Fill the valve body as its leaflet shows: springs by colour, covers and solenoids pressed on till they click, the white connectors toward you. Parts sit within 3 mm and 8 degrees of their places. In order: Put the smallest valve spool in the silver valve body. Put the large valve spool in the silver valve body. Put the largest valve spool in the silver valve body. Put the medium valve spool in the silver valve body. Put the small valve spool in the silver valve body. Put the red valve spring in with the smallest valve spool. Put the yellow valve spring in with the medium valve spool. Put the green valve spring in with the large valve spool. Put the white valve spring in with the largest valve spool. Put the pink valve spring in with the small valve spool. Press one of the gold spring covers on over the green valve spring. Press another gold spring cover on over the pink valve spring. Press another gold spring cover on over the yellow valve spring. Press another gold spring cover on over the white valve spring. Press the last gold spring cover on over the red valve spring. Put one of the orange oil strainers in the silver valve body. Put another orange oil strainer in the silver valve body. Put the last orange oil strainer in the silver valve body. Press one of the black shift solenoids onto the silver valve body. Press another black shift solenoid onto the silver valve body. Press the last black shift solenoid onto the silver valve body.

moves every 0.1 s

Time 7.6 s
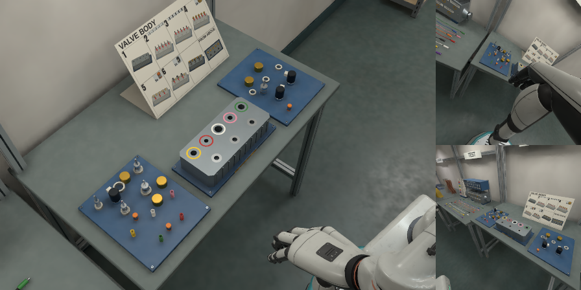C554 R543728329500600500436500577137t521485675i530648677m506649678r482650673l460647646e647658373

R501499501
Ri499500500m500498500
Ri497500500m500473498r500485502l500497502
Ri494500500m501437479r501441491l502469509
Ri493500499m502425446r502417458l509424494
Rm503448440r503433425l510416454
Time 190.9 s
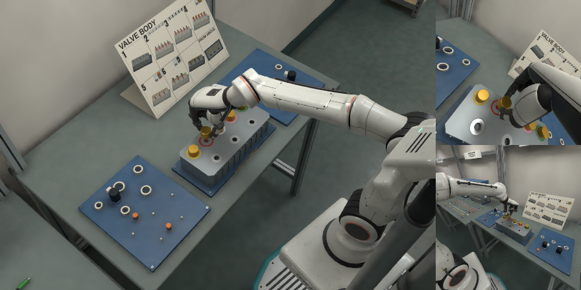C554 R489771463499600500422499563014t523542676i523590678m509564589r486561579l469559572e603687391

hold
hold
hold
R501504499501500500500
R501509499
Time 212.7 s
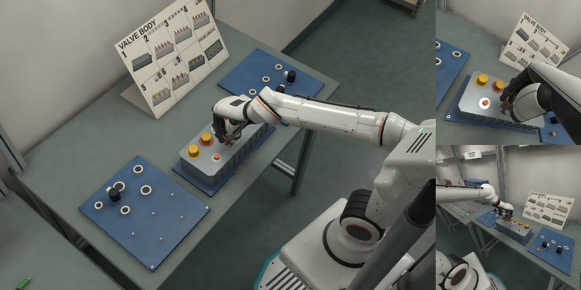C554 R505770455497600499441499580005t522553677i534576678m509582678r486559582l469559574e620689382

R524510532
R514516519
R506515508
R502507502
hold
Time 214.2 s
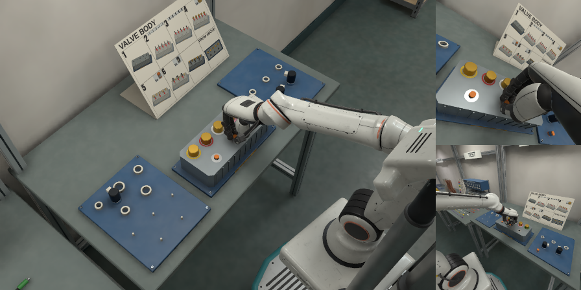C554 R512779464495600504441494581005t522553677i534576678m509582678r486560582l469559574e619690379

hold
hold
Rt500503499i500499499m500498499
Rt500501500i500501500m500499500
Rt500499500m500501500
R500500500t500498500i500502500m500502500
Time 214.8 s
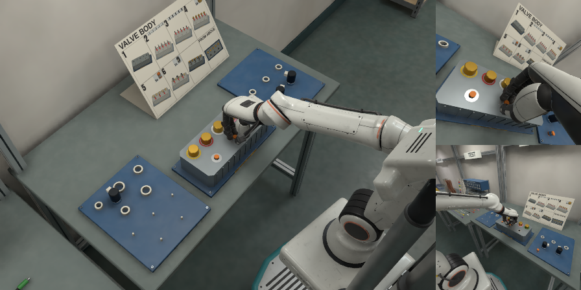C554 R512779464495600504441494580008t522551677i534578679m509582678r486560581l469559574e619690379

Rt500498500i500502500m500503500
Rt500497500i500503500m500503500
Rt500492500i500511500m500508500r500498504l500499502
Ri500511500r500498506
Rm500503500r500499504l501496505
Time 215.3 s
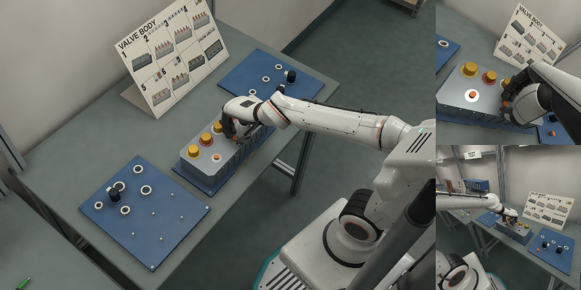C554 R512779464495600504441494580025t521544677i534588678m509591678r486558585l469558576e619690379

Rr500500503l501497505
Rr500500503l501498504
Rl501500503
R503495503r500500503l501500503
R507488506500498501500r500500503
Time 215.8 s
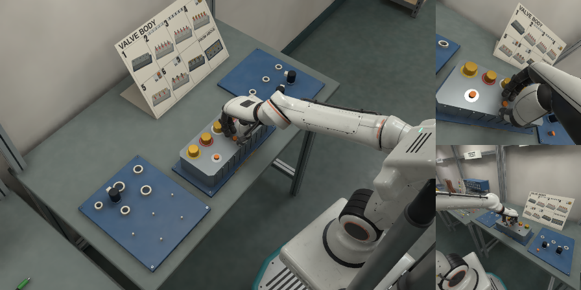C554 R512778464495600504441494580027t521542677i534591678m509590678r486558590l470555582e619690379

R512486510500495500500r500500503l500501502
R517491515500491499500r500499502
R520496519499489499500r500499502l500501501
R521498520499488500500
R521500519500488500500
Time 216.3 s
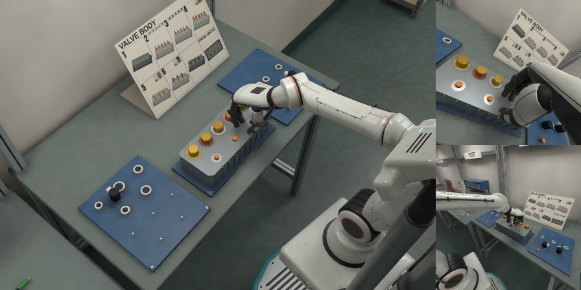C554 R521774472495600502428495569027t521542677i534591678m509590678r486557594l470556585e616690374

R520500518500487500500
R519501518500486499500
R521501520500484499500
R522502521500483499500
R523502522500482499500
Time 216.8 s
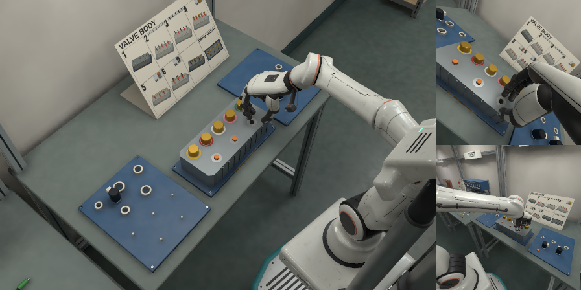C554 R532775482495600501412495546027t521542677i534591678m509590678r486557594l470556585e607688379

R522502521500482499500
R522502521500482498500
R523502521500482498500
R524503521500481498500
R524503521500481498500
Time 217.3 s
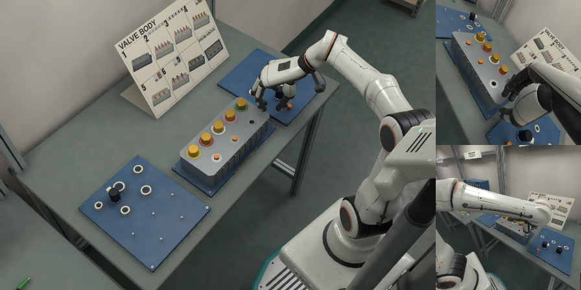C554 R543775493496600501401496517027t521542677i534591678m509590678r486557594l470556585e600687397

R523503522499482498500
R524505523499481498500
R525508523500481498500
R526513523500482498500
R525520522500483497500
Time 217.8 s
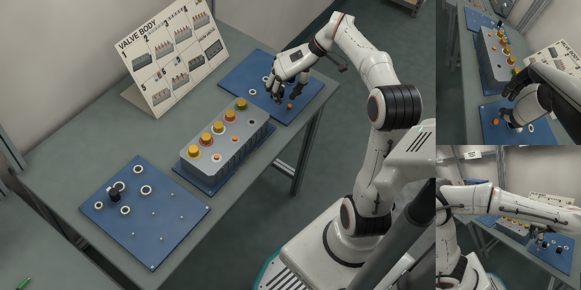C554 R557779507498600501402498478027t521542677i534591678m509590678r486557594l470556585e599691419

R521525518500485497500
R512525510500491498500
R505519503500496499500
R501509500
R500501499500500499500
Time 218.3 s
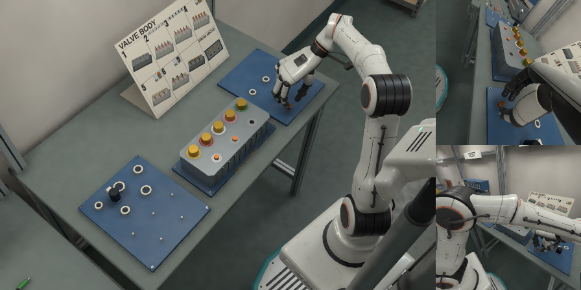C554 R563790513499600501407499464027t521542677i534591678m509590678r486557594l470556585e599696431

hold
hold
hold
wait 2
R500499498
hold
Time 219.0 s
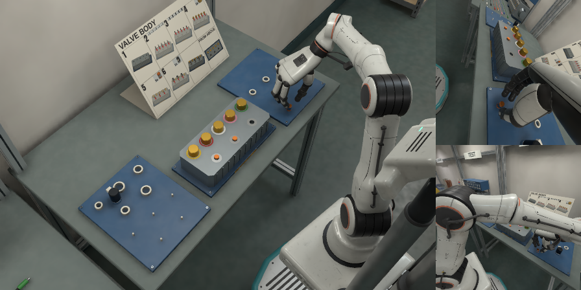C554 R563789512500600501407500464027t521542677i534591678m509590678r486557594l470556585e599696430

hold
hold
R500504499i500501500m500501500
R499508498
R499510498
R500510499
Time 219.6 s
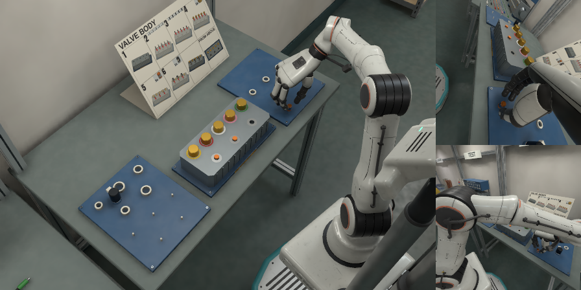C554 R563792512500600500407500464028t521542677i534591678m509591678r486557594l470556585e599696431

R501508499
R501505499
hold
hold
hold
Rt500506500i500494500m500495500
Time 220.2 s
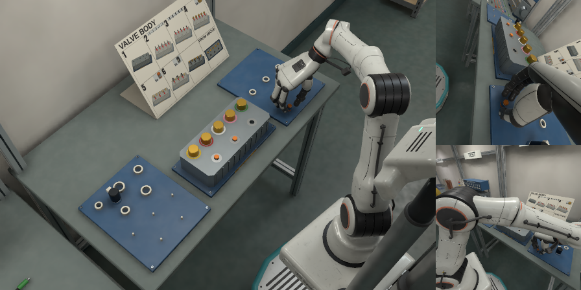C554 R563795512500600501407500464028t521542677i534591678m509591678r486557594l470556585e599696432

hold
Rt500505500i500493500m500495500
Rt500505500i500493500m500495500
Rt500504500i500493500m500495500
Rt500505500i500493499m500495500
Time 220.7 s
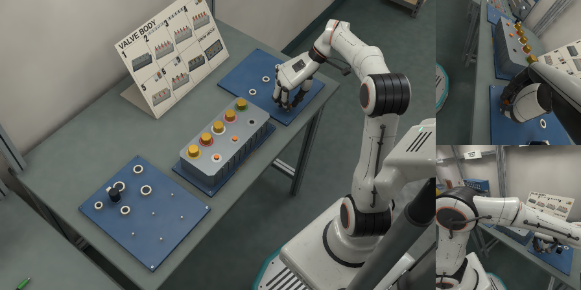C554 R563795512500600501407500464009t522551677i534580679m509582678r486557594l470556585e599696432

Rt500505500i500493499m500495500
Rt500502499i499498499m500499499
R500500500t500506498i499498499m500498498r500500498l500500498
Rt501507497r500500496l501500496
Rt501507498i499497499m500497499r500500496l501501496
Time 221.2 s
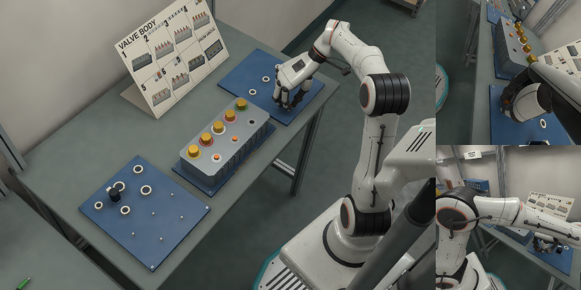C554 R563795512500600501407500464006t521552677i534577678m509581678r486557592l470556582e599696432

Rr500500496l501501496
R500495499m500496499r500500496l501501497
R500488499r500500496l500501497
R501482499r500501496l500501497
R501479499
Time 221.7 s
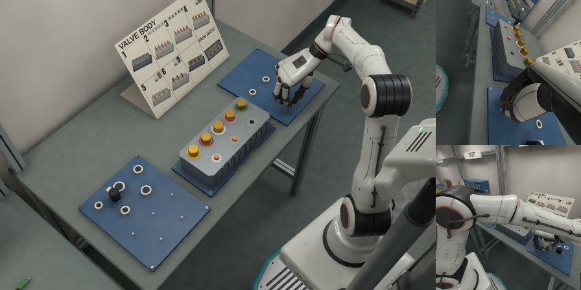C554 R563790512500600501407500464006t522552677i534578678m509581678r486558585l470558576e599696431

R500483499t500506498r499501497l500501497
R500492499
Rr499502498
hold
hold
R496487496500504500500
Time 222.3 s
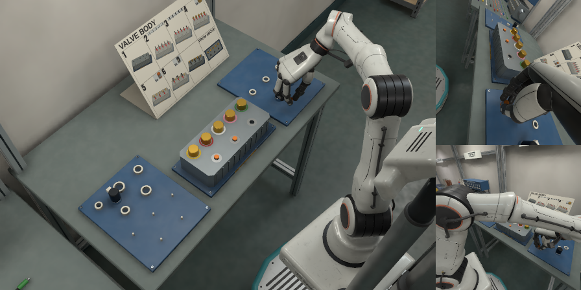C554 R563787512500600501407500464006t521552676i534577678m509581678r485559582l469559574e599695429

R491475492500508500500
R483471485501513500500
R477478479501517501500
R473483476502519501500
R473489476502519501500
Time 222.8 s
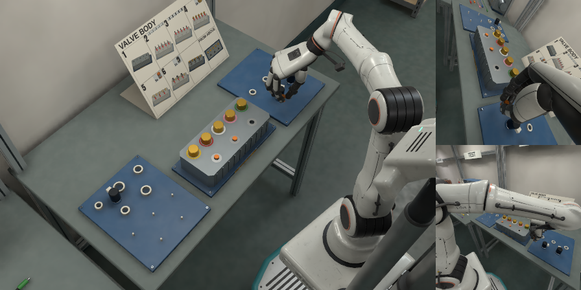C554 R553775504500600502401500489006t521552676i534577678m509581678r485560582l469559574e599689412

R473493477502518501500
R473495477502518502500
R473496476502519502500
R472497475502519501500
R469499473502518501500
